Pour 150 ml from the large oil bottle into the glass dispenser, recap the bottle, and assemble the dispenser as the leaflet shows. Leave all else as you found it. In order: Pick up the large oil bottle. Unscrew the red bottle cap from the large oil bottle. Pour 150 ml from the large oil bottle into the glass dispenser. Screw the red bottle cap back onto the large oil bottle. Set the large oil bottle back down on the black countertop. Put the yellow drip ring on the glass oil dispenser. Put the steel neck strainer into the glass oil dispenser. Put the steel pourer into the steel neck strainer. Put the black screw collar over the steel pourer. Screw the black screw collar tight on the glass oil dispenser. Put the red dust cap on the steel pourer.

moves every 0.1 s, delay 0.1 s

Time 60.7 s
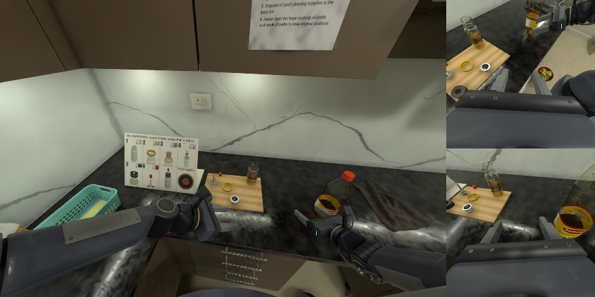C537 R571641333479551583597499525080e574543247 L504622312575558531540498408053e416543247

R448507525493490498500
R449506524493489498500
R448506525493489498500
R449506524494490497500
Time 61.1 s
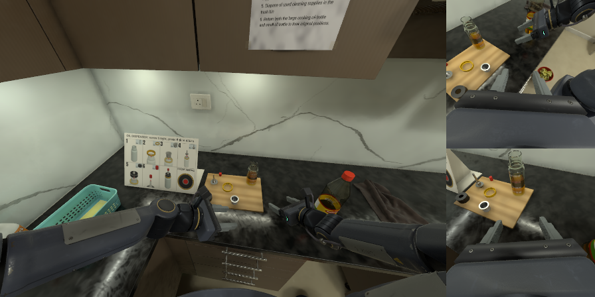C537 R551644343470560574592499538080e576544258 L504622312575558531540498408053e416543247

R448507525494489497500
R449507525494489497500
R452508526494490497500
R456509528494490496500
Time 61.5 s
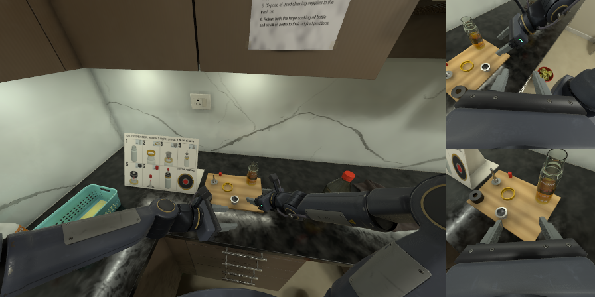C537 R529647355462568562585500553080e574548276 L504622312575558531540498408053e416543246

R461511533495490496500
R466513536495490497500e520540552
R471513536495491497500e515542549
R478511530497492497500
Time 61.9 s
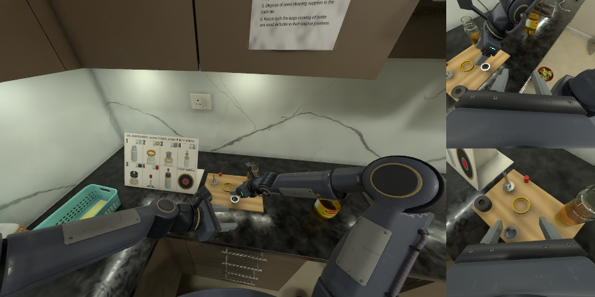C537 R512653370457576549576500565080e581564298 L504622312575558531540498408053e416543246

R485508521498494498500
R490505513499497499500
R496501505500499499500
hold
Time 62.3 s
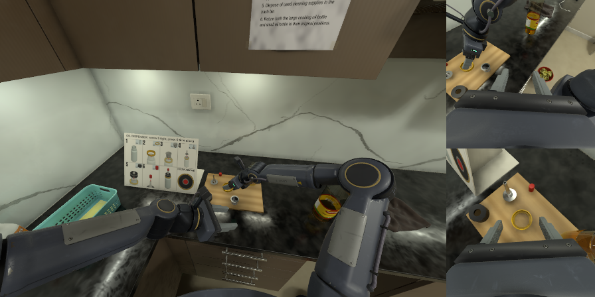C537 R506656378456579544571500570080e581571306 L504622312575558531540498408053e416543246

hold
hold
hold
hold
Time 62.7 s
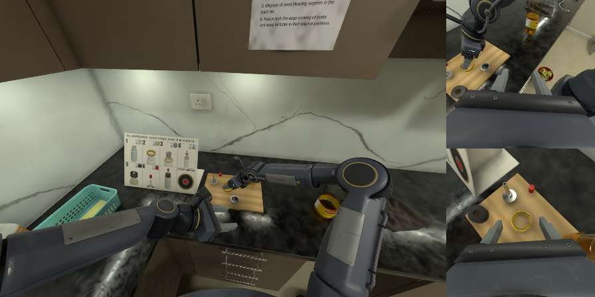C537 R506656379456579544571500571080e581571306 L504622312575558531539498408053e416543246

R501499500
hold
hold
hold
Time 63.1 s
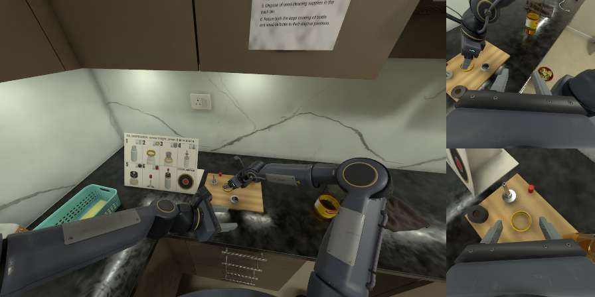C537 R506656379456579544571500571080e581572306 L504622312575558531539498408053e416543246

R499502500
R497505501
R495509503
R495512505
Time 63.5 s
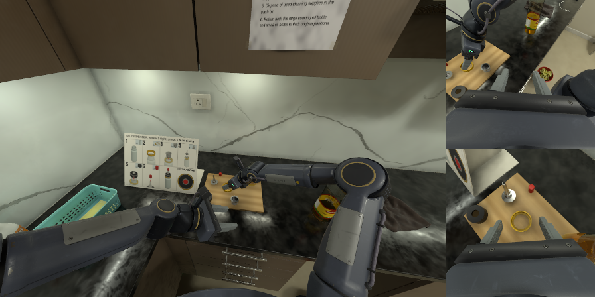C537 R505658379456579544571500571080e580573308 L504622312575558531540498408053e416543246

R495515505
R494516504
R495514503
R498510501
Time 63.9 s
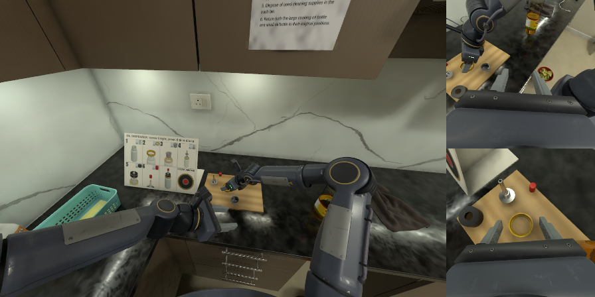C537 R503665382456579544571500571080e576576312 L504622312575558531540498408053e416543246

R499506500
R499503499
R500501499
hold
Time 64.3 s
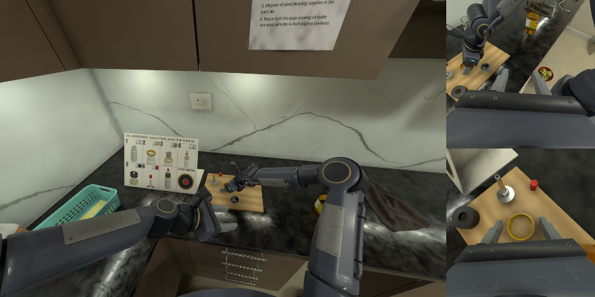C537 R502668382456579544571500571080e576577313 L504622312575558531539498408053e417543246

R501499499500500500474
hold
hold
hold
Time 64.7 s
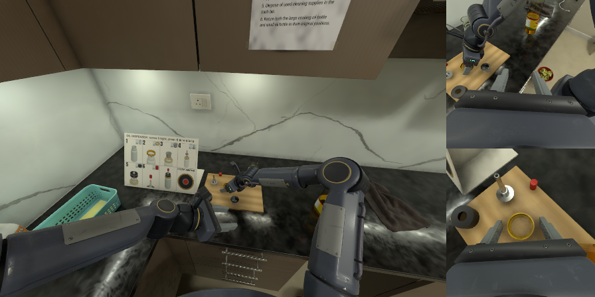C537 R503668382456579544571500571073e576577313 L504622312575558531539498408053e416543246

hold
hold
hold
R499500499500500500496
